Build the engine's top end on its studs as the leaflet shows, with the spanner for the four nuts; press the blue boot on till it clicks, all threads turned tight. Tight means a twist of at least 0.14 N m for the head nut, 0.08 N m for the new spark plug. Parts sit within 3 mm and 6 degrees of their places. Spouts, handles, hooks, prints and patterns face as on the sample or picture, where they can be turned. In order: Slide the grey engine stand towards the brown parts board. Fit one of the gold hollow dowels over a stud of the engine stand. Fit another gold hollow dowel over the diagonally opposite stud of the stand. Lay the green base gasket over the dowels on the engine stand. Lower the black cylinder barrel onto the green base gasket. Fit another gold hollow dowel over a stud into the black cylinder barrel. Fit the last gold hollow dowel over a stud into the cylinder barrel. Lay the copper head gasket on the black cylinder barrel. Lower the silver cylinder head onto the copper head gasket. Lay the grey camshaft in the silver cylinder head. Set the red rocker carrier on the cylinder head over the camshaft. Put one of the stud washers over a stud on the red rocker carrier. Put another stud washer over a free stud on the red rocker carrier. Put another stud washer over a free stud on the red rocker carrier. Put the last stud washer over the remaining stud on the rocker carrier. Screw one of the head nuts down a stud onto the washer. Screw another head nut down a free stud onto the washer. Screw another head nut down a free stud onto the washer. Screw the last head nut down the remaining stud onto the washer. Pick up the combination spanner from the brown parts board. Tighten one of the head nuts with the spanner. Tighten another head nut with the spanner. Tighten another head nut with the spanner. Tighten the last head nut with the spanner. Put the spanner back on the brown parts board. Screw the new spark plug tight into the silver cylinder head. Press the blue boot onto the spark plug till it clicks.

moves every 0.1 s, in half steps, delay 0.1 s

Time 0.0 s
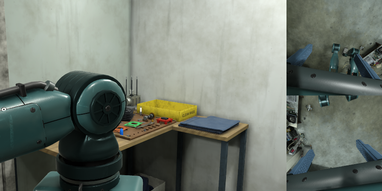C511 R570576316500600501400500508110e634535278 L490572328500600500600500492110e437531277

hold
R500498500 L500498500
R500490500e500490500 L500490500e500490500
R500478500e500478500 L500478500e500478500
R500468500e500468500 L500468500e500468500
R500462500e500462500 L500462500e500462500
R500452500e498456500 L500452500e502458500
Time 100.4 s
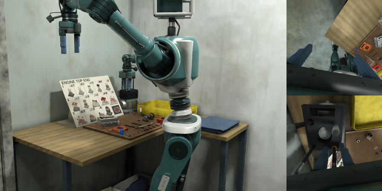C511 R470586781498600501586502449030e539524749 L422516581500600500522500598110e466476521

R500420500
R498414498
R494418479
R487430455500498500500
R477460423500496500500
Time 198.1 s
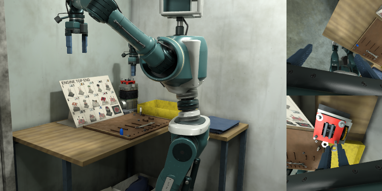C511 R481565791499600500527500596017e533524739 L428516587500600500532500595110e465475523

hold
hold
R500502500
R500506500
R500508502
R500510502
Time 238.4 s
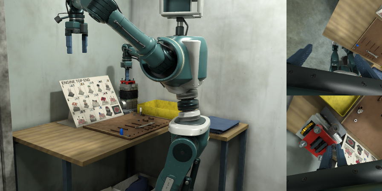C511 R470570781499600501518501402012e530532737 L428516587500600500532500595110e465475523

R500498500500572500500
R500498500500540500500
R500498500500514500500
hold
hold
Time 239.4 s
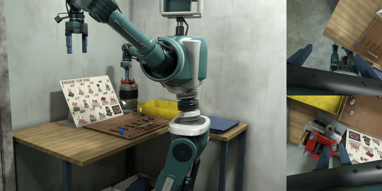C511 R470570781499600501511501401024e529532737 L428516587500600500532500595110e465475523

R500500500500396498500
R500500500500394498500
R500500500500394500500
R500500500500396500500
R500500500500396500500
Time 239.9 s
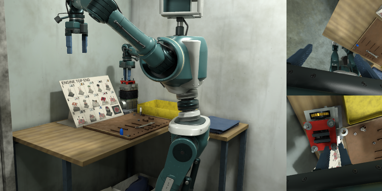C511 R470570781499600501588501453024e530531737 L428516587500600500532500595110e465475523

R500500500500394498500
R500500500500394498500
R500500500500396500500
R500500500500396500500
R500498500500394500500
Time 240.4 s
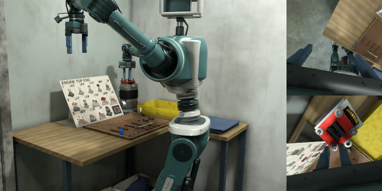C511 R470570781499600501589500546024e531529737 L428516587500600500532500595110e465475523

R500498500500394500500
R500500500500394500500
R500500500502394500500
R500500500500396500500
R500500500500396498500
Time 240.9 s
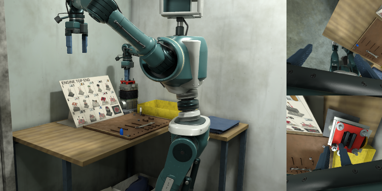C511 R470570781499600501511499599024e531528738 L429516587500600500532500595110e465475523

R500500500500396498500
R500500500500398500500
R502500500500412500500
R500500500500430500500
R500500500500460500500
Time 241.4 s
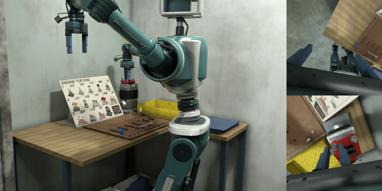C511 R470570781499600501433499574024e532527738 L429516587500600500532500595110e465475523

hold
hold
hold
hold
R498500500500506500476
R498500500500518500500
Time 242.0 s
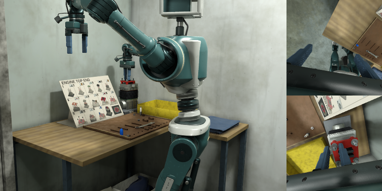C511 R470570781499600501429499571024e532527738 L428516587500600500532500595110e465475523

R500500500500552500500
R500500500500586500500
R500500500500602500500
R500500500500604502500e498508500
R500500500500604502500
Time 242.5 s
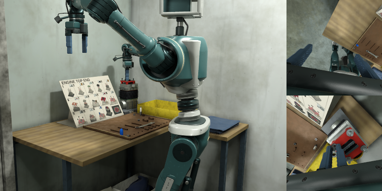C511 R470570781499600501496499600012e531528738 L428516587500600500532500595110e465475523

R500500500500606500500
R500500500500606500500
R500500498500606502500
R500500498500604502500
R500500498500604502500
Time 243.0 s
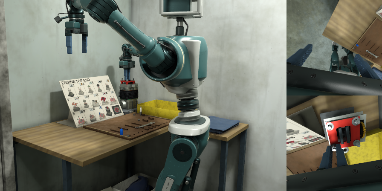C511 R470570781499600501575500567012e531529738 L428516587500600500532500595110e465475523

R500500498500604500500
R500500498498606502500
R500500498498606502500
R498500498500606502500
R498500498500604502500e494510499
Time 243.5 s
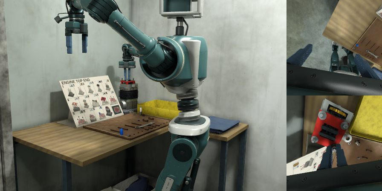C511 R470570781499600501594501466012e531530737 L428516587500600500532500595110e465475523

R498500498500604502500
R498500498500606502500
R498500498500606502500
R498500500500604502500
R498500500500602502500
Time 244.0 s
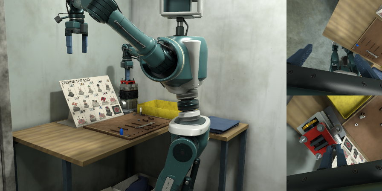C511 R470570781500600501525501403012e529532737 L429516587500600500532500595110e465475523

R498500500500588502500
R498500500500568502500
R498498500500538502500
hold
hold
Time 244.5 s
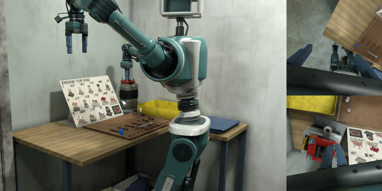C511 R470570781500600501475501403012e529533736 L429516587500600500532500595110e465475523

R498498500502494502512
R498498500502482502500
R498500500500448500500
R500502502500414500500
R500500502500398500500
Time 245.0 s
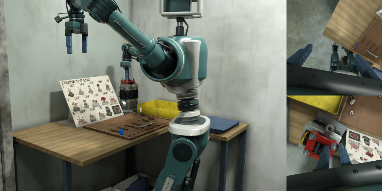C511 R470570781499600501502501400024e529532737 L428516587500600500532500595110e465475523

R502500500500396498500
R502500500500396498500
R500500500500394500500
R500500500500394500500
R500500500500396498500
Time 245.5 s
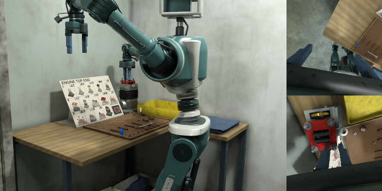C511 R470570781499600501583501445024e530531737 L428516587500600500532500595110e465475523

R500500500500396498500
R500500500500394500500
R500500500500394500500
R500500500500394500500
R500500500500396500500
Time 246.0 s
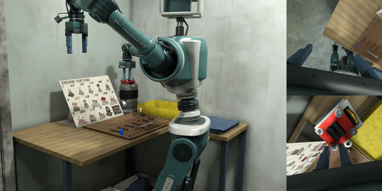C511 R470570781499600501588501547024e531529737 L429516587500600500532500595110e465475523

R500498500500396500500
R500498500500394500500
R500500500502394500500
R500502500502396500500
R500500500500396498500
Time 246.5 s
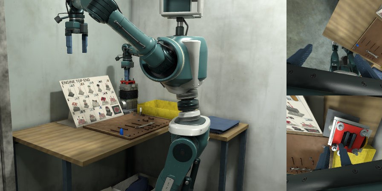C511 R470570781498600501521499598024e531528738 L428516587500600500532500595110e465475523

R500500500500394498500
R500500500500398500500
R502500500500412500500
R500500500500432500500
R498500500500462500500
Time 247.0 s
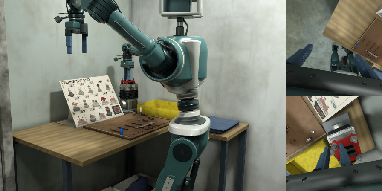C511 R470570781499600501437498578024e532527738 L429516587500600500532500595110e465475523

R500500500500486498500
R500500500
hold
R500500500500502500476
R500500500500506502500
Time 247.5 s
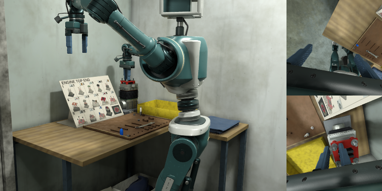C511 R470570781499600501429499570018e531527738 L428516587500600500532500595110e465475523

R500500500500518502500
R500500500500552500500
R500500500500586500500
R500500500500602500500
R500500500500604502500e496510499
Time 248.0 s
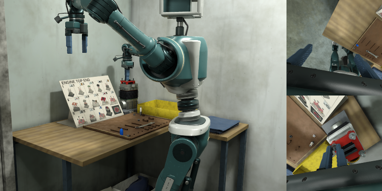C511 R470570781499600501468499595012e532527738 L428516587500600500532500595110e465475523

R500500500500604502500
R500500500500606500500
R500500500500606500500
R500500500500604502500
R500500498500604502500
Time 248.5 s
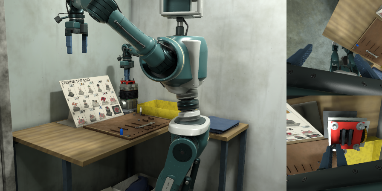C511 R470570781499600501560500580012e531529737 L428516587500600500532500595110e465475523

R500500498500604502500
R500500498500606502500
R500500498500606502500
R500500498498606502500
R498500498498604502500
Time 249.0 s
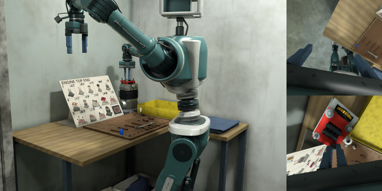C511 R470570781499600501599501485012e531530737 L428516587500600500532500595110e465475523

R498500498500604502500
R498500498500606502500
R498500500500606502500
R498500500500606502500
R498500500500606502500
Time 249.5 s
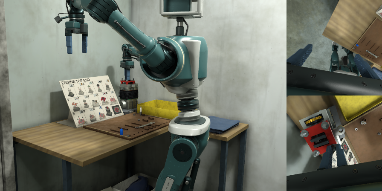C511 R470570781500600501543501410012e530531737 L429516587500600500532500595110e465475523

R498500500500602502500
R498498500500586502500e497510495
R498498500500568502500
R498498500502538502500
R498498500502514502500
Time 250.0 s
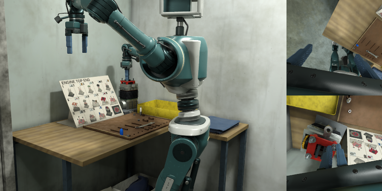C511 R470570781500600501475501403012e529533736 L429516587500600500532500595110e465475523

hold
hold
R498498500500500500518
hold
R500498500
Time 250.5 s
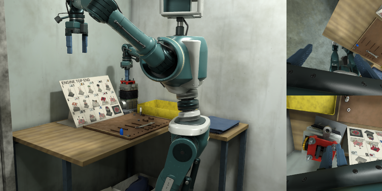C511 R470570781500600501474501403021e529533736 L429516587500600500532500595110e465475523

R504498501
R504488501
R500476498
R501464480
R502460456500494500500
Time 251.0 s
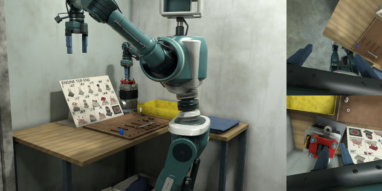C511 R470566780500600501474501403030e529532736 L428516587500600500532500595110e465475523

R505470426500476500500
R506486404500458500500
R508500396500446500500e551512511
R509506398498438498500e549490512
R508510404496436497500e541480511
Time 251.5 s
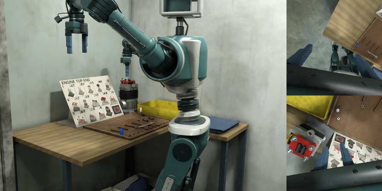C511 R472561756499600502512502401030e541534740 L428516587500600500532500595110e465475523

R507512412496436499500e529488507
R506514418498436500500
R505514422498436500500
R505514426498436500500
R504514428498436500500
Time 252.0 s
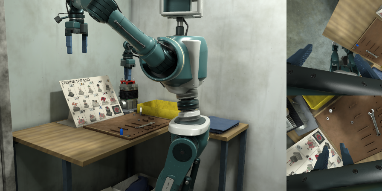C511 R474565734499600501566502425030e546534741 L428516587500600500532500595110e465475523

R504514430498436500500e498496500
R503514434498438500500e498490502
R505514436500438500500
R505516436500438500500
R503516436498438500500
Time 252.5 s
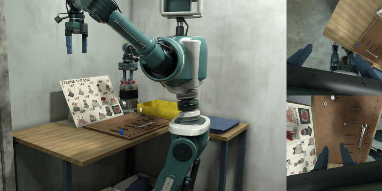C511 R475569716498600501597502475030e545534740 L428516587500600500532500595110e465475523

R505516438498438500500
R504516440500438500500
R504518440500438500500
R504518440500436500500
R504518440500436500500
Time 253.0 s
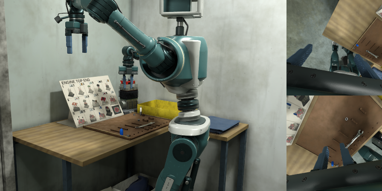C511 R477573699498600500594502533030e539537739 L428516587500600500532500595110e465475523

R504520440498438500500
R504520440498438500500
R504520440500438500500
R504522440500438500500e464504486
R504524440500438500500e464494488
